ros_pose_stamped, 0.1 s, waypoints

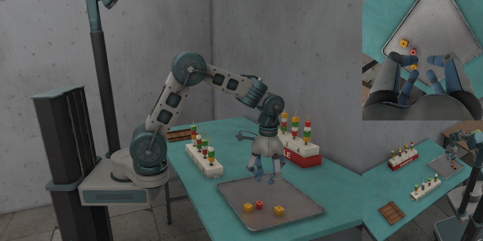R 556 -42 116, -1 0 -100, 94 34 -1, 36, tips 0 -28 157, 27 0 157, 0 27 157, -27 0 158. Base. Camera 354 -828 574, -10 95 -29, 99 9 -6
pose: {position: {x: 0.5564, y: -0.0422, z: 0.1164}, orientation: {x: -0.575, y: -0.818, z: 0.001, w: 0.004}}
gripper: {position: 0.0358}
thumb: {thumb_x: 0.0000, thumb_y: -0.0276, thumb_z: 0.1571}
index: {index_x: 0.0271, index_y: 0.0000, index_z: 0.1574}
middle: {middle_x: 0.0000, middle_y: 0.0272, middle_z: 0.1575}
ring: {ring_x: -0.0271, ring_y: 0.0000, ring_z: 0.1578}
base: {forward: 0.0000, left: 0.0000, turn_left: 0.000}

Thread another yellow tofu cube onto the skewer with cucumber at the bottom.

pose: {position: {x: 0.5700, y: -0.0706, z: 0.1025}, orientation: {x: -0.553, y: -0.833, z: 0.002, w: -0.001}}
gripper: {position: 0.0359}
thumb: {thumb_x: 0.0000, thumb_y: -0.0268, thumb_z: 0.1573}
index: {index_x: 0.0267, index_y: 0.0000, index_z: 0.1578}
middle: {middle_x: 0.0000, middle_y: 0.0267, middle_z: 0.1578}
ring: {ring_x: -0.0270, ring_y: 0.0000, ring_z: 0.1578}
